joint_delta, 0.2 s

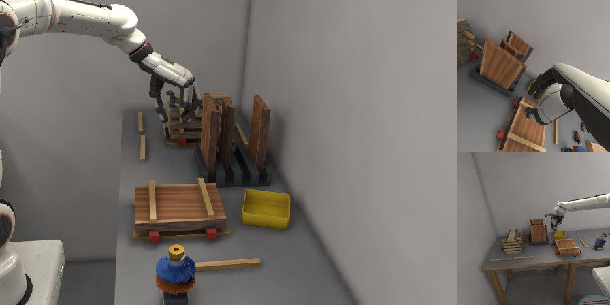R joints -58 8 95 -60 71 55, 474 434 264, 6 -1 -100, 100 -4 6, 36, tips 21 38 177, 33 95 178, 9 95 178, -14 57 93, -30 55 85. Torso joints 478. Base. Camera 355 -755 741, 21 87 -44, 98 -20 8

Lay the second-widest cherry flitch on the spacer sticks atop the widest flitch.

R507564410481503486501t500500500i500500500m500500500r500500500l500500500 B500500500
